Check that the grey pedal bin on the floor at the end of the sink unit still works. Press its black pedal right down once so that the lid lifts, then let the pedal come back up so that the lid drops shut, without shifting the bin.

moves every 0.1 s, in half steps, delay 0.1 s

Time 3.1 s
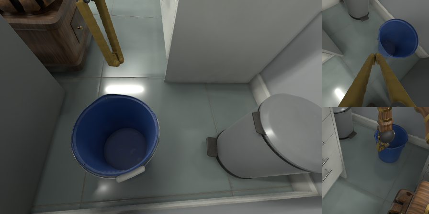C561 R471600348529589465451483415000

R608520494492492486500
R605526487490494487500
R601534478492496486500
R597542473492496486500
R595546467492496486500
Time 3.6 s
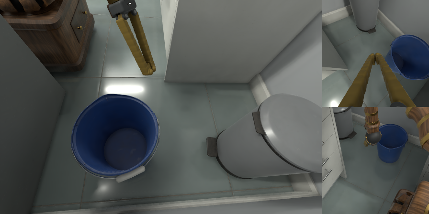C561 R500608344540583460453481414000

R591550465492498486500
R585556460493500488500
R582558458493500488500
R580560452492500486500
R575564452492500486500
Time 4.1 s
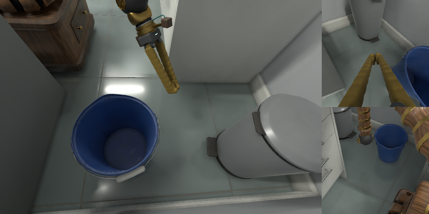C561 R525622334549575456452481414000

R572566449492500486500
R569568448493500488500
R562566451493502488500
R551558455493502488500
R540550460494500490500
